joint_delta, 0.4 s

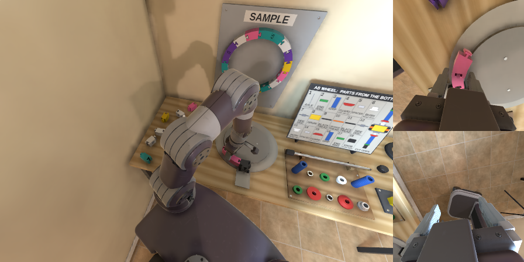R joints 55 10 23 134 1 12 9, 197 -383 835, 0 0 -100, -90 -43 0, 94. L joints -8 23 34 104 -1 18 91, 395 145 781, 1 0 -100, 99 -13 1, 47. Torso joints 624. Base. Head 40 54. Camera -2 46 1490, 45 38 -81, 64 -77 0

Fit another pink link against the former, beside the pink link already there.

L505521468455509557486500 B500500500 E499500
